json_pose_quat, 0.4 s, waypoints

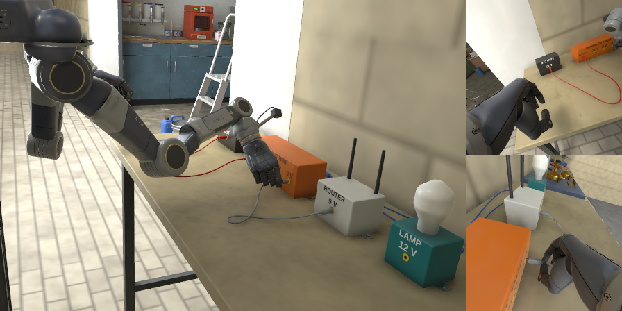R 630 -181 31, 38 -8 -92, -18 -98 1, 0, tips 16 36 107, 19 54 108, 7 44 67, -10 41 59, -21 40 53. L 309 330 153, 22 -33 -92, -97 -9 -21, 5, tips 18 -32 106, 18 -62 108, 6 -43 74, -10 -40 66, -21 -39 59. Base. Camera 0 -1150 499, 43 85 -32, 90 -43 7
{"right": {"position": [0.630, -0.181, 0.031], "rotation": [0.023, 0.976, -0.089, 0.199], "gripper": 0.000, "thumb": [0.016, 0.036, 0.107], "index": [0.019, 0.054, 0.108], "middle": [0.007, 0.044, 0.067], "ring": [-0.010, 0.041, 0.059], "little": [-0.021, 0.040, 0.053]}, "left": {"position": [0.309, 0.330, 0.153], "rotation": [0.042, 0.710, -0.675, 0.197], "gripper": 0.005, "thumb": [0.018, -0.032, 0.106], "index": [0.018, -0.062, 0.108], "middle": [0.006, -0.043, 0.074], "ring": [-0.010, -0.040, 0.066], "little": [-0.021, -0.039, 0.059]}, "base": [0.000, 0.000, 0.000]}

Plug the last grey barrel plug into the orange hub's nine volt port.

{"right": {"position": [0.639, -0.180, 0.031], "rotation": [0.022, 0.976, -0.088, 0.200], "thumb": [0.018, 0.042, 0.104], "index": [0.020, 0.048, 0.105], "middle": [0.007, 0.044, 0.065], "ring": [-0.010, 0.042, 0.057], "little": [-0.022, 0.041, 0.053]}, "left": {"position": [0.310, 0.330, 0.153], "little": [-0.021, -0.039, 0.060]}}
